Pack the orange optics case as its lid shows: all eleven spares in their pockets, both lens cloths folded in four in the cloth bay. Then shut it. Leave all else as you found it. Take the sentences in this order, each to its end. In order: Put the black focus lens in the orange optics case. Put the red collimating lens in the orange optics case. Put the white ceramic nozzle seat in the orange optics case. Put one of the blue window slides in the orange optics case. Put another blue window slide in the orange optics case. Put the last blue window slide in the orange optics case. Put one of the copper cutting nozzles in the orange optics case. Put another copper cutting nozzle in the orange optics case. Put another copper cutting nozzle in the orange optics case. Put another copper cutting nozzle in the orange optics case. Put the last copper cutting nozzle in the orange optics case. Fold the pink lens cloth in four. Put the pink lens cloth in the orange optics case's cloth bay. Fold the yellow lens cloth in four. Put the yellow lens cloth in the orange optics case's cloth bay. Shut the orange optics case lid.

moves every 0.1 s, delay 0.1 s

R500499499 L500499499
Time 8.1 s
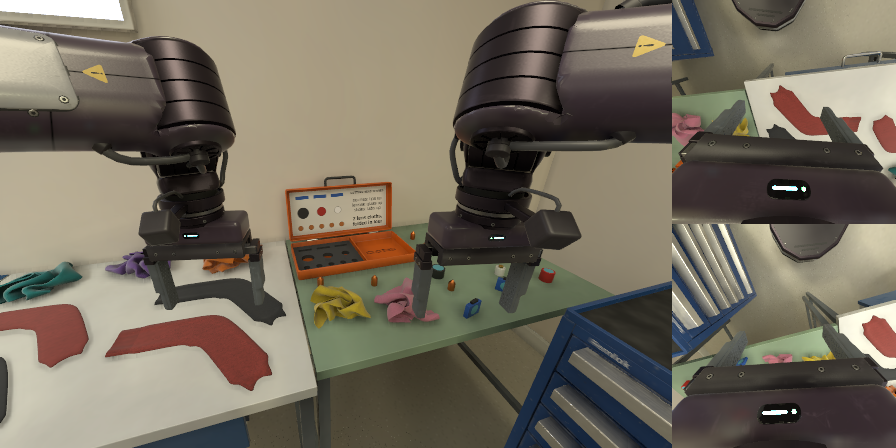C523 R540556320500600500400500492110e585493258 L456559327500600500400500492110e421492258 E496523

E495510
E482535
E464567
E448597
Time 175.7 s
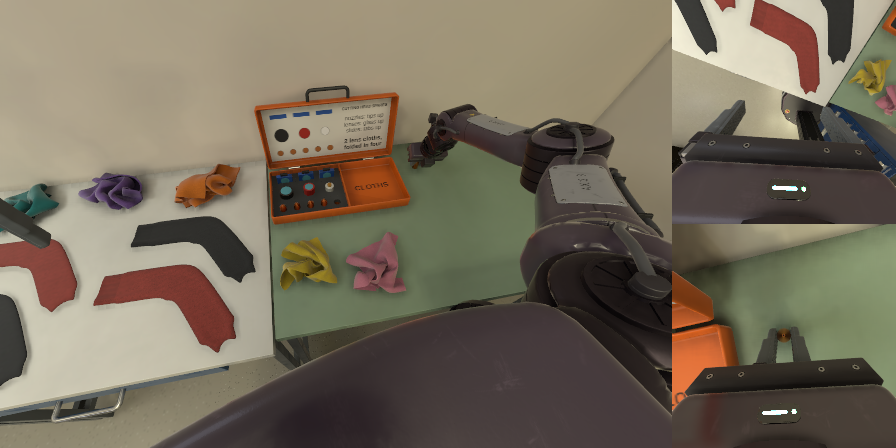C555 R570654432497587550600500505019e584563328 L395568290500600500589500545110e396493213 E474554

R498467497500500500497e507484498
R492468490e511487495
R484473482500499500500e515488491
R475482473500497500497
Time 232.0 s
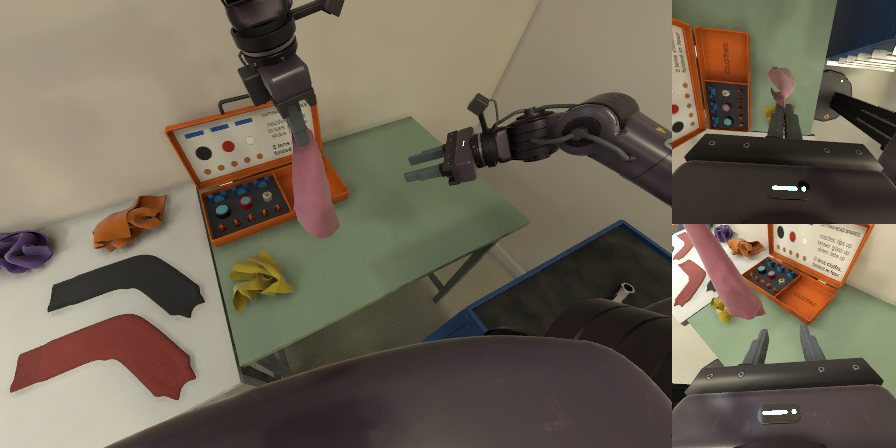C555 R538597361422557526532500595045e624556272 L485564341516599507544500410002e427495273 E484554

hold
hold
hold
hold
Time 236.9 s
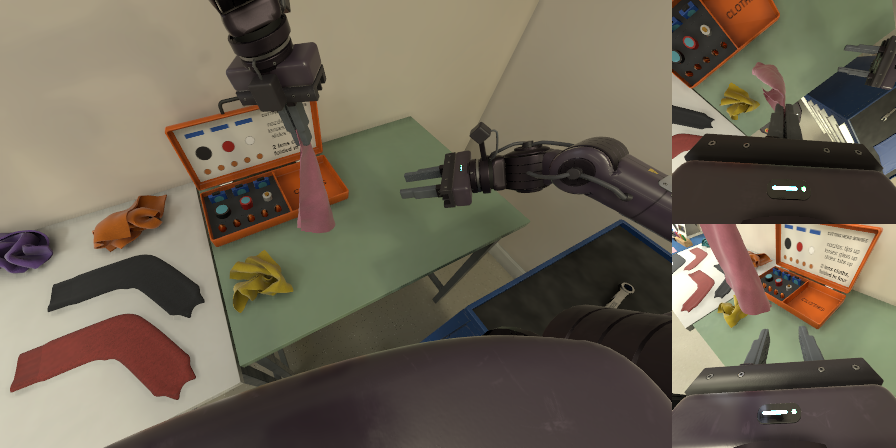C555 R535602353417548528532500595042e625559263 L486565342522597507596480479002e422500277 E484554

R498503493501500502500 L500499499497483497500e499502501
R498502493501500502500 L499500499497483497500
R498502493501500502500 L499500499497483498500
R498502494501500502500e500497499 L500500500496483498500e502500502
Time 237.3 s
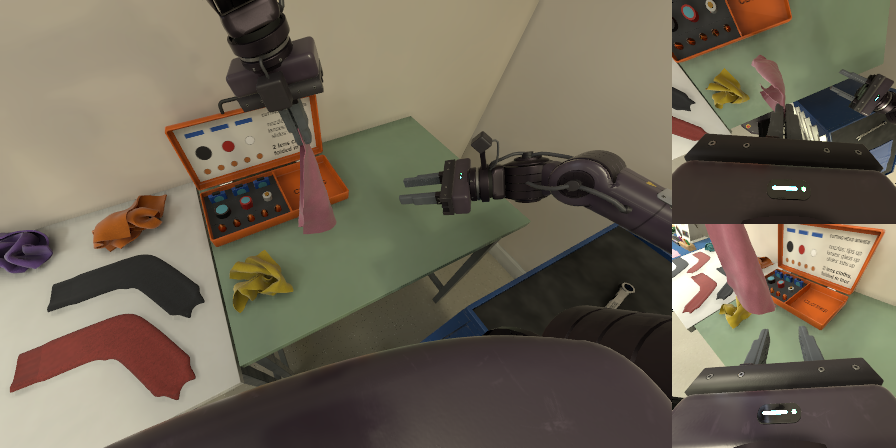C555 R535603350415545529532500595042e625560260 L486565343523597509597476506002e421501277 E484554

R498503494501500502497e501494500 L500499500495484498500
R498503493501500502500e500497499 L500499499495484498500e503500501
R497503493500500502500 L500500499495484498500
R497502493501500502500 L500499499495484498500
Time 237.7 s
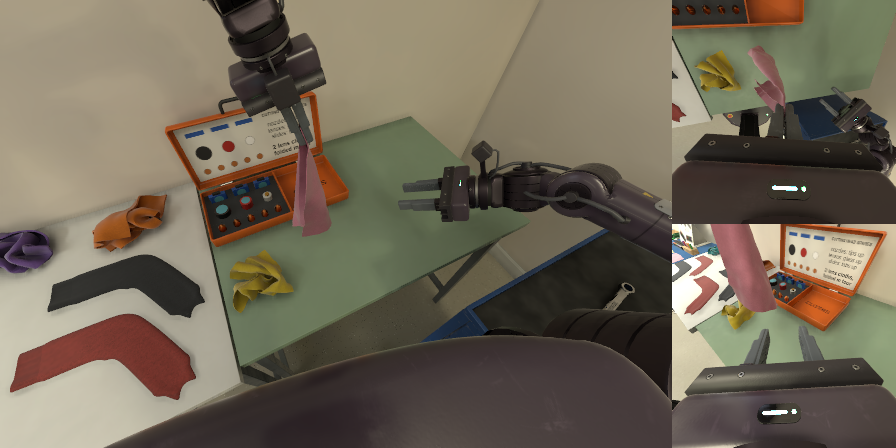C555 R534605348414542529532500595042e625560258 L486565343524597508591475532002e421501278 E484554

R498502493501500502500 L500500499495484498500e503503503
R498502494501500502500 L500500499495483498500
R498503493501500502500e501496500 L500499499495483497500e503500501
R498503493501500502500 L500500499494484497500
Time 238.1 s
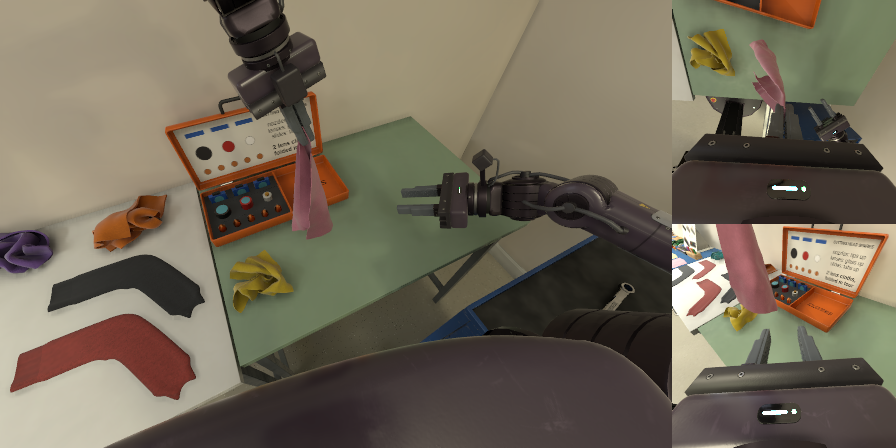C555 R533607346413538530532500595039e625560256 L487565344526596506577476558002e421502279 E484554

R498502493500500502500 L500499499494484498500e503501502
R498502494500500502500 L500499500495484498500
R498503493501500502500e501494502 L500499500495484498500e502501502
R498503493501500502500e501492502 L500500499495484498500e503499500
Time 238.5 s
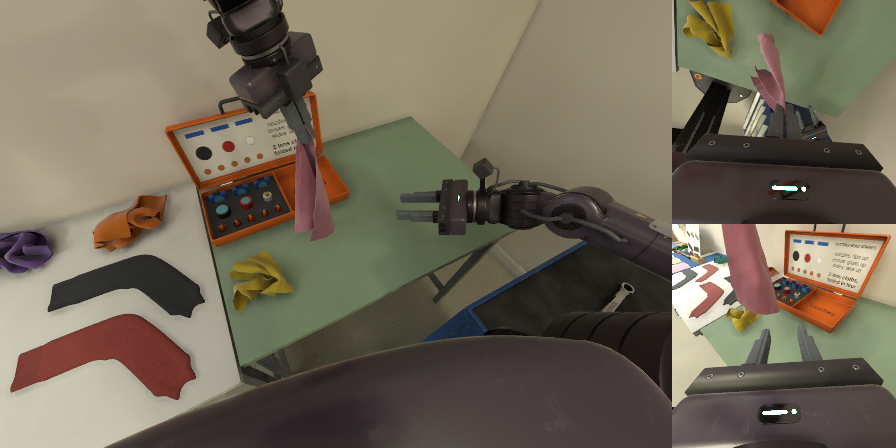C555 R533608344412536530532500595039e625559255 L487565344527596505562478575002e421503279 E484554

R497502493501500502500e501494502 L500499499495484498500
R498502494501500502500e500497503 L500499499494483498500
R498503494501500502500e500498502 L500499500494483498500
R498503494501500502500e500495503 L501500500495484498500e501502502
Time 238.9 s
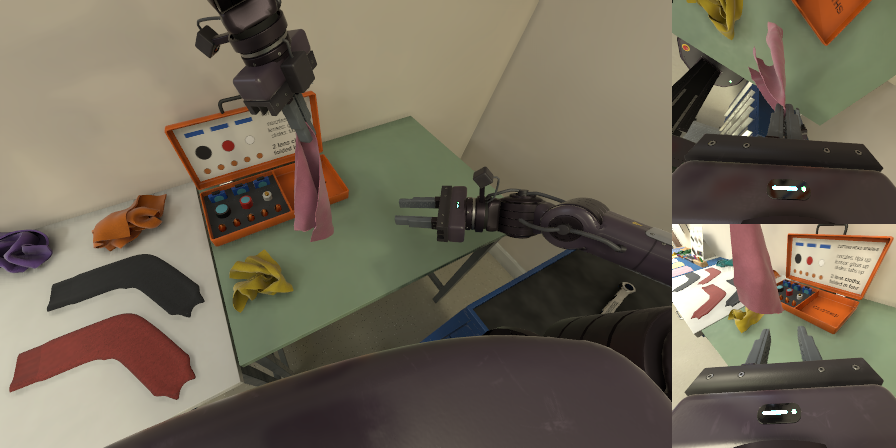C555 R532610341410533530532500595039e626557254 L488565345529596504540484590002e421503280 E484554

R498503493500500502497e501494502 L500501499495484498500
R498501493501500502497e500496503 L500498499495484498500e500502501
R498503493501500502500e500497503 L500499499494484497500
R498502494501500502500e500496506 L500499499494484497500
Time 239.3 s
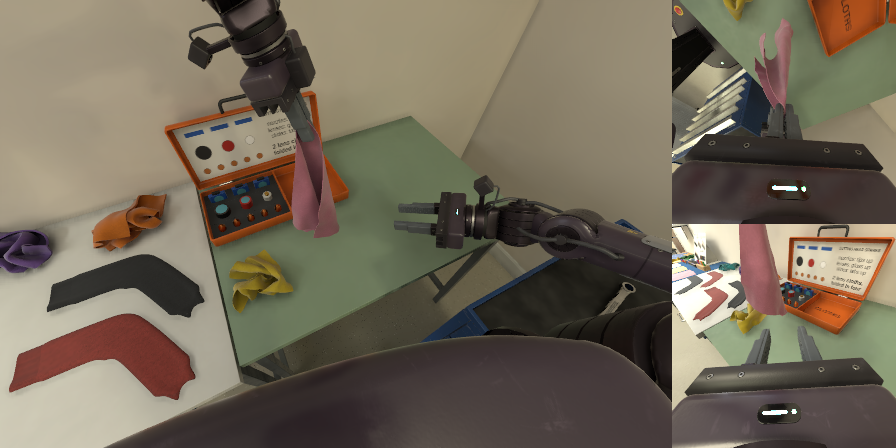C555 R531611339409530531532500595039e626554254 L488565345531595503516491598002e421504280 E484554

R498503493501500502500e500496505 L500500500495484498500
R498502495501500502500e500497506 L500499500496487499500
R498501496e500497505 L500499499497491499500e502500500
R499500497
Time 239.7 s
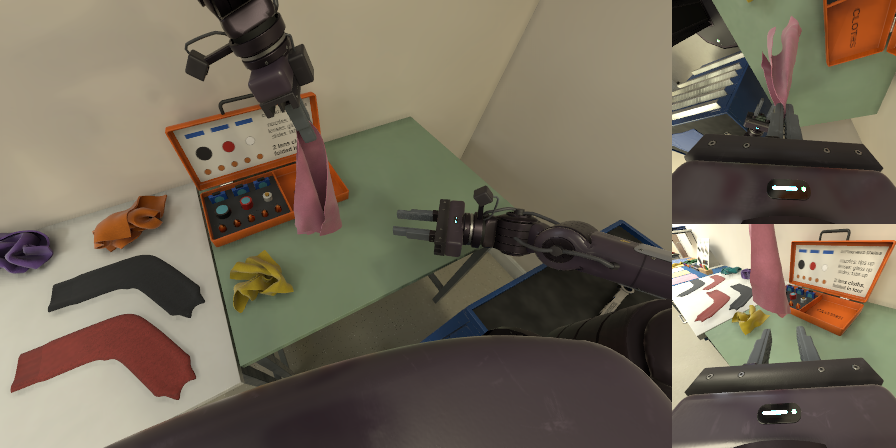C555 R531613337409526531532500595036e626553255 L488565346533594503493499600002e420506281 E484554

L499499498500498500500
hold
hold
hold
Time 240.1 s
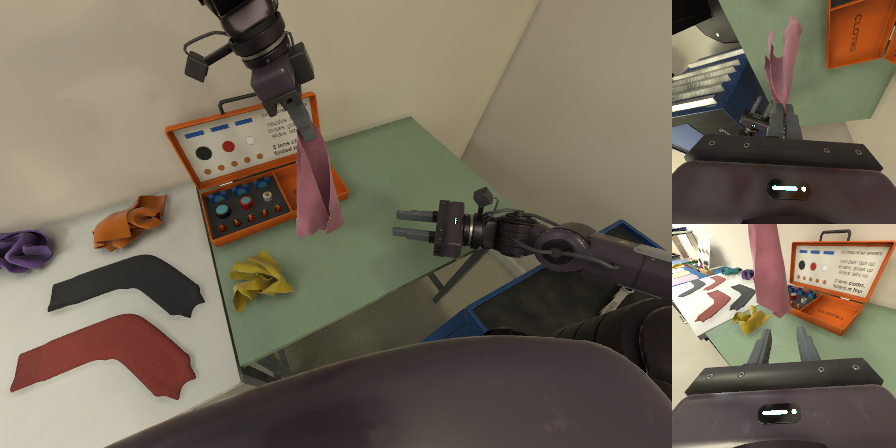C555 R531613336409526531532500595036e626552256 L489565346534594504489500599002e420506281 E484554

hold
hold
hold
hold
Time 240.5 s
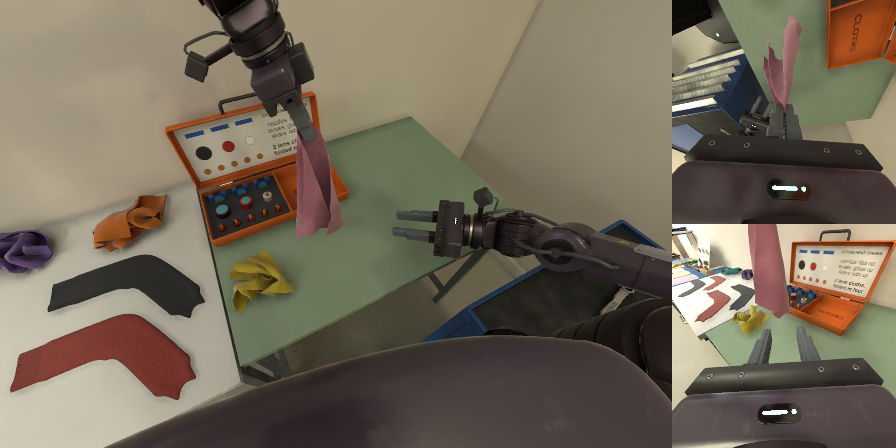C555 R531613336409526531532500595036e626552255 L489565346534594504489500599002e420506281 E484554

hold
hold
hold
hold
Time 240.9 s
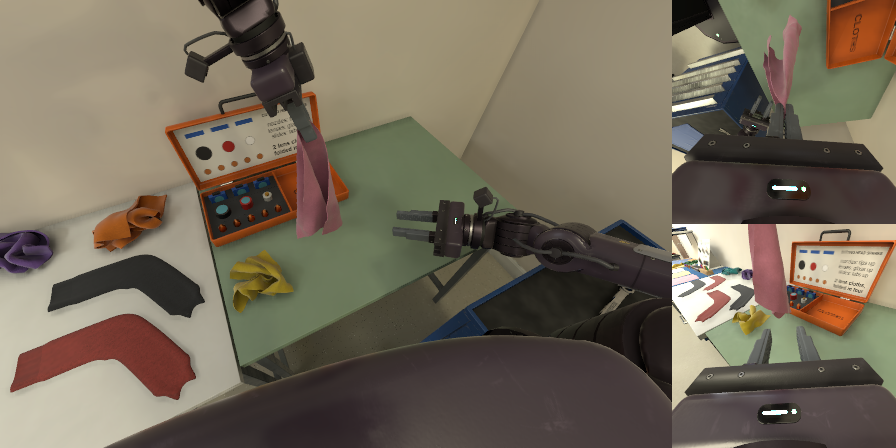C555 R531613336409526531532500595036e626552256 L489565346534594504489500599002e420506281 E484554

hold
hold
hold
hold
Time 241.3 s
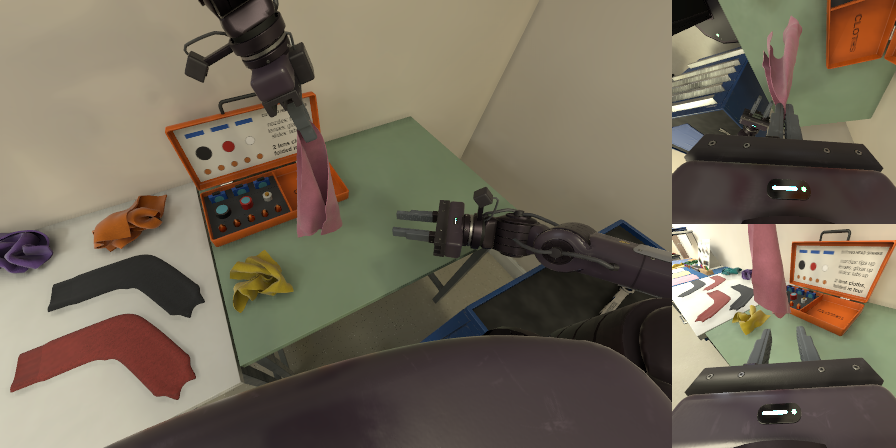C555 R531613336409526531532500595036e626552255 L489565346534594504489500599002e420506281 E484554

hold
hold
hold
hold
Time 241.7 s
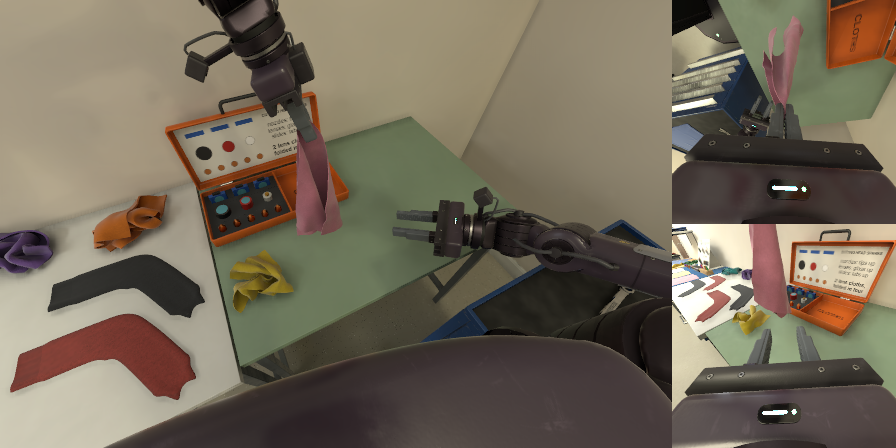C555 R531613336409526531532500595036e626552255 L489565346534594504489500599002e420506281 E484554

hold
hold
hold
hold
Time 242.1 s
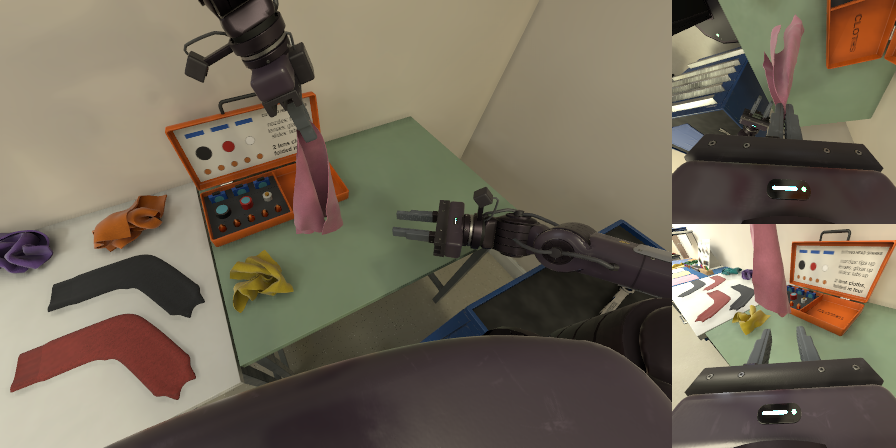C555 R531613336409526531532500595036e626552255 L489565346534594504489500599002e420506281 E484554

R498499499 L499499499500497500500
R496499499500501501500e500498507 L500499499500492500500
R494499500500503501500e500496508 L500500499500487500500
R493498501501504501500e500497507 L499500500500485500500
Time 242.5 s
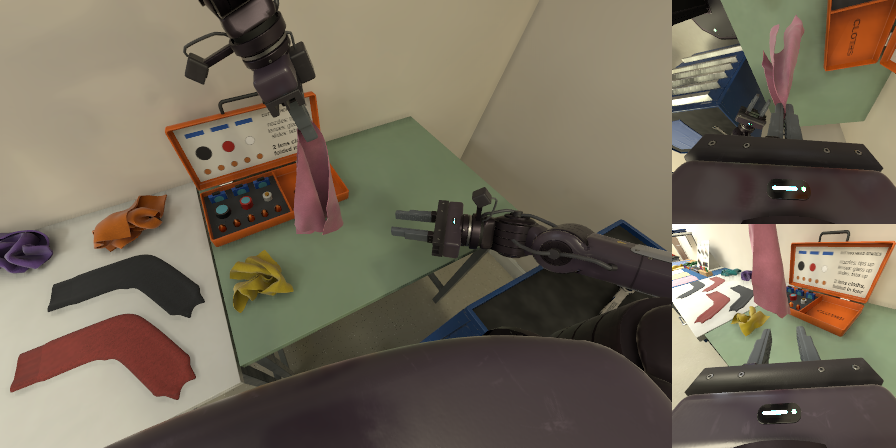C555 R529613337409525533534500594036e626551257 L489565346533594507478500597002e418506281 E484554

R493498501501504501500e500498507 L499499501500484499500
R493499501500504500500e500498508 L499499501500483500500
R493499501500504500500e500498509 L500499500500483500500e500498498
R493499501501504501500e499499509 L500499500501483500500e501494496
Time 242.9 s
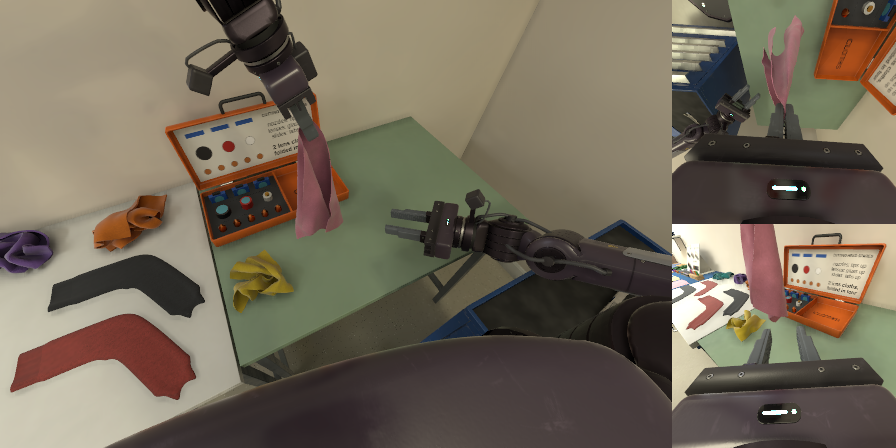C555 R527613338411524538539500592036e626550259 L489565347531594514457501590002e417507281 E484554

R493498501501504501500e499499510 L499499500501483500500
R493499501501504501497e499499511 L499499500500483500500
R493498501501503501500e499499511 L499499500500483500500
R493499501500503501500 L499500501500483500500
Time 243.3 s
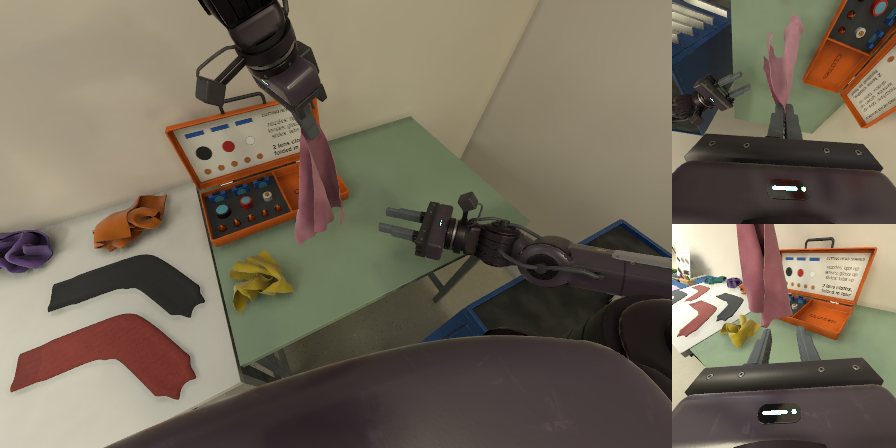C554 R524613339413522543544500590036e626550262 L489565348526594522435500576002e417506280 E484554

R493499501500504501500 L499500500500483500500e507495499
R493498501501504501500 L499499500500483500500e508490496
R494498500501504500500 L499499499500483500500
R493499501501504500500 L499499499501483500500e510493498
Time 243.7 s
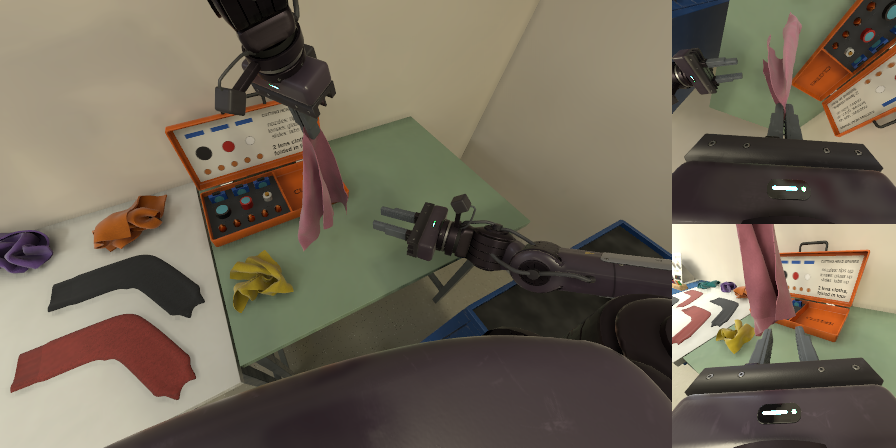C555 R521612340415521548549500587033e625550266 L489565349519594528417500556002e419504279 E484554

R492499501500504501500e498500514 L498500500501483500500e512491496
R493499501500504501500 L498499500500483500500
R493499501501504501500 L499499500500483500500
R493498502501504501500 L499499500500483500500
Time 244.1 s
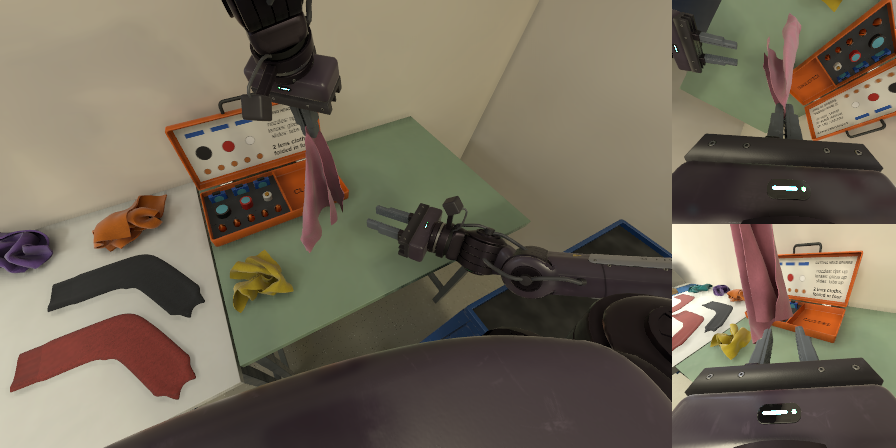C555 R518612341418520553555500584033e625550270 L489565349511594532406500533002e423501278 E484554

R493499501500503501500 L499499499500484500500e514494500
R493499500501503500497 L499499499500484500500e516490496
R493499500501504500500 L498499499500483500500
R493498500500504501500 L498499499500483500500
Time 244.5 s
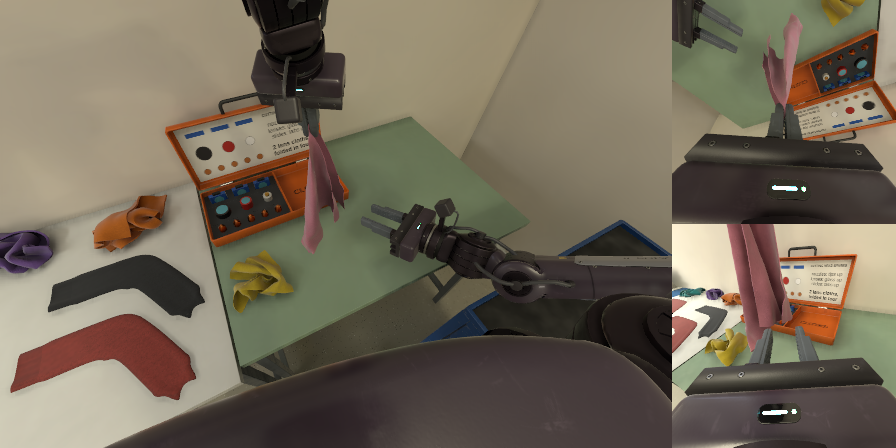C555 R515612342421518558559500581033e624552275 L488565350503594534400500508002e428498278 E484554

R494499501500503501500 L498500499501487500500e513498501
R496500500501502500500 L498500499501491500500
R498499499 L499499498500495500500
hold
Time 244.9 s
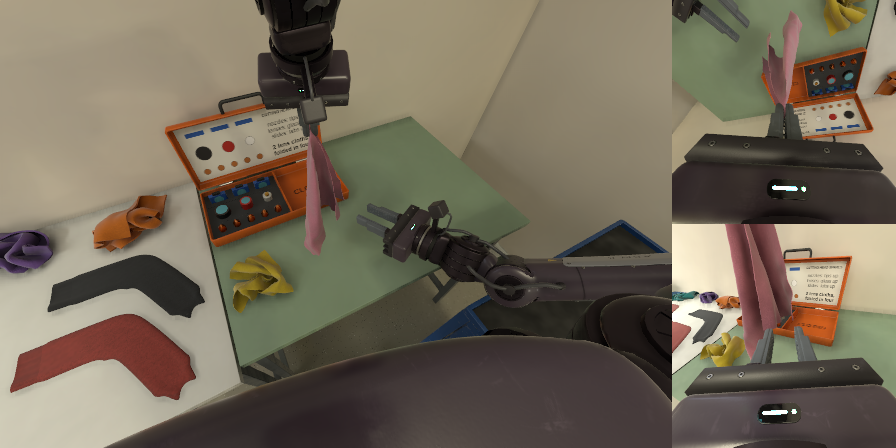C555 R513612342423518561562500578030e622553279 L488565350496594534401500489002e433497278 E484554

hold
hold
hold
hold
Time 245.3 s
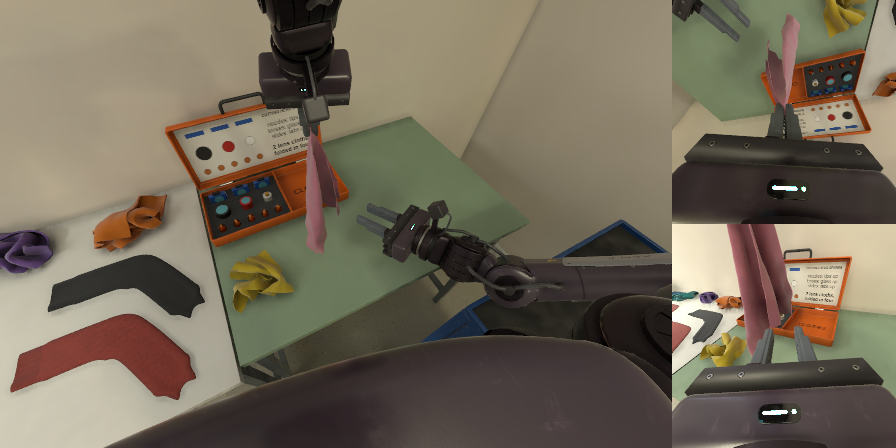C555 R513612342423517561562500578030e622553279 L488565350496594534401500489002e433497278 E484554

hold
hold
hold
hold
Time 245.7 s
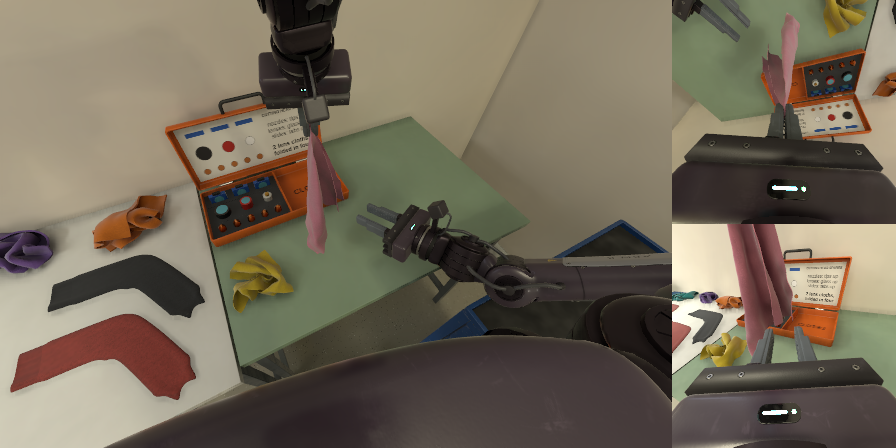C555 R513612342423517561562500578030e622553279 L488565350496594534401500489002e433497278 E484554

hold
hold
hold
hold
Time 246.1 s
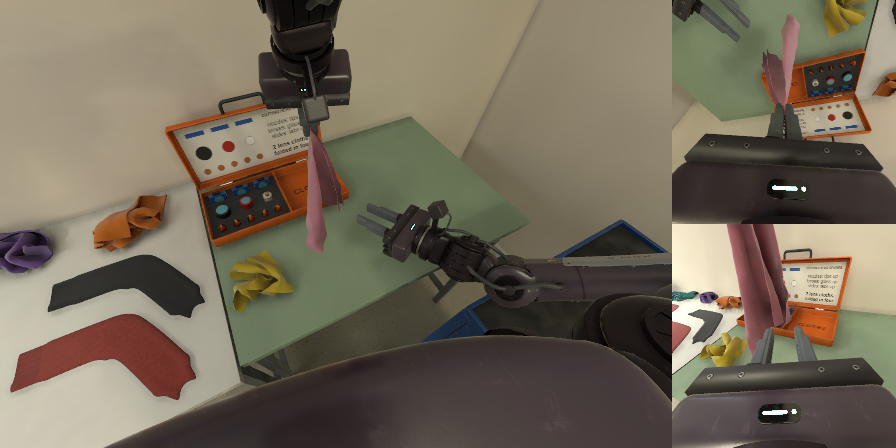C555 R513612342423517561562500578030e622553279 L488565350496594534401500489002e433497278 E484554

hold
hold
hold
hold
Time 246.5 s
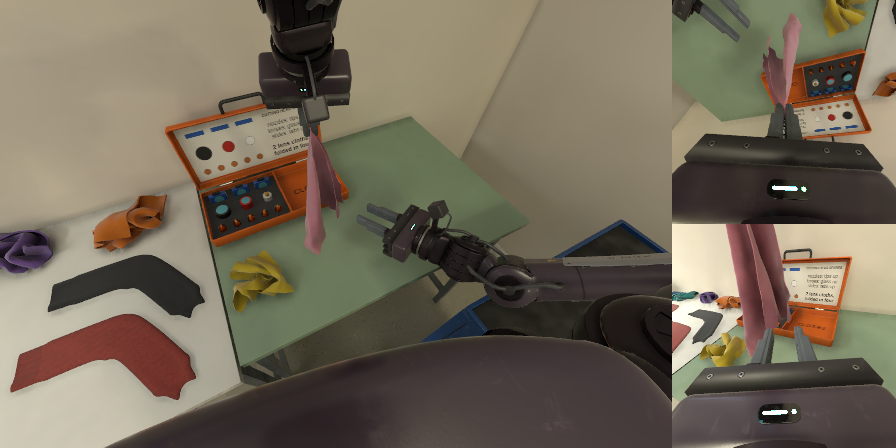C555 R513612342423517561562500578030e622553279 L488565350496594534401500489002e433497278 E484554

hold
hold
hold
hold
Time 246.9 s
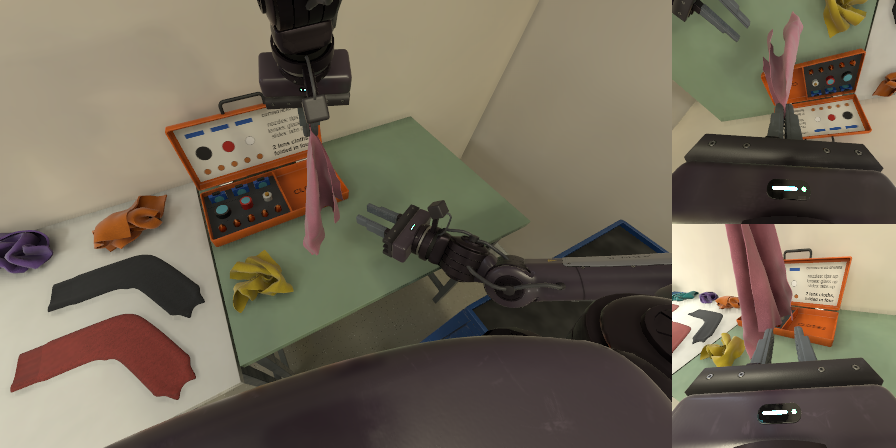C555 R513612342423517561562500578030e622553279 L488565350496594534401500489002e433497278 E484554

hold
R496500504500501500500
R493500509500501500497
R489501515500501500500
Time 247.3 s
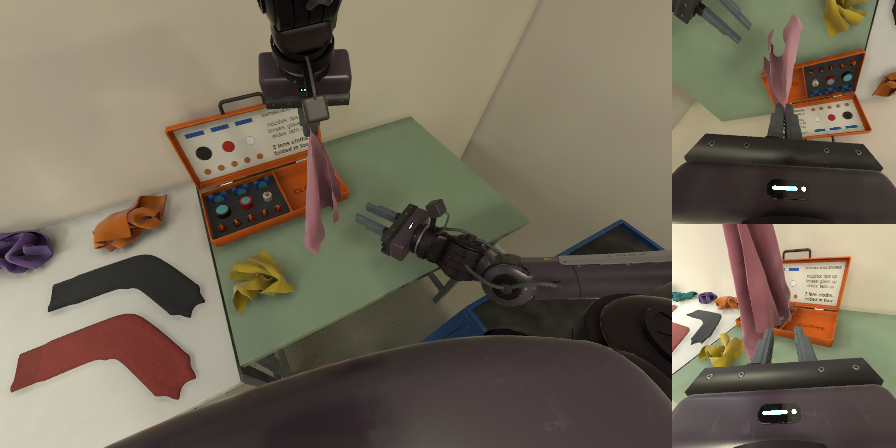C554 R512612345423517562563500578030e621554281 L488565350496594534401500489002e433497278 E484554

R487503519500502500500
R486503519500502500500
R487502517500502500500
R488502513
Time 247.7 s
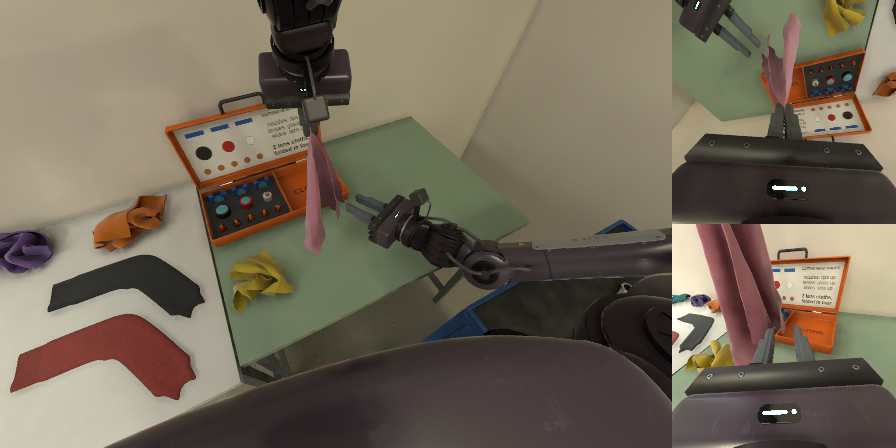C555 R506613353425517564565500576027e617558291 L488565350496594534401500489002e433497278 E484554

R488502509
R489502507
R489502508
R488501508
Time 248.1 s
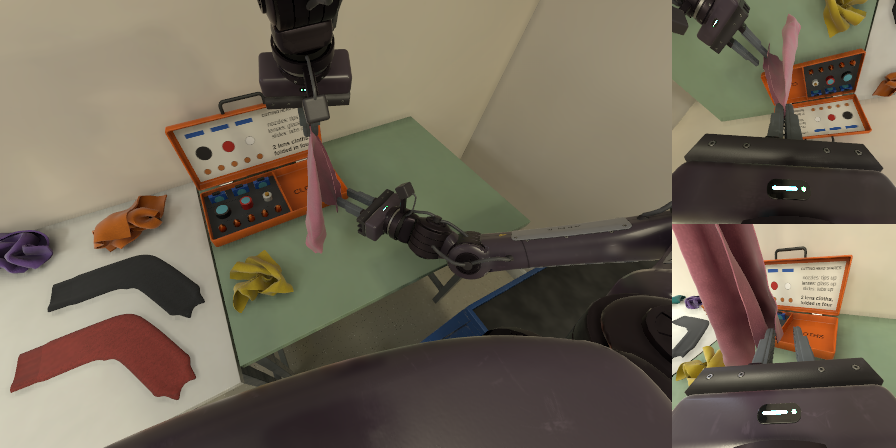C555 R502614357425517564565500576027e614559295 L488565350496594534401500489002e433497278 E484554

R489501508
R491501505
R493501503
R496500501
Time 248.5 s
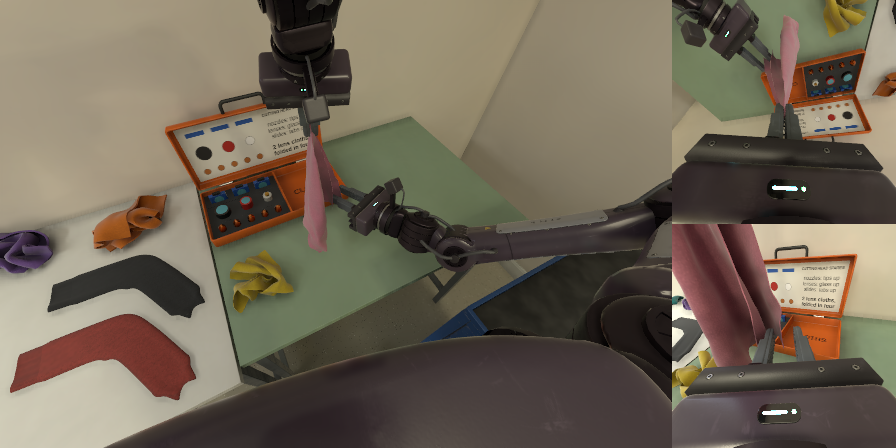C555 R498615361425517564565500576027e611561300 L488565350496594534401500489002e434497278 E484554

hold
R500499499
hold
hold
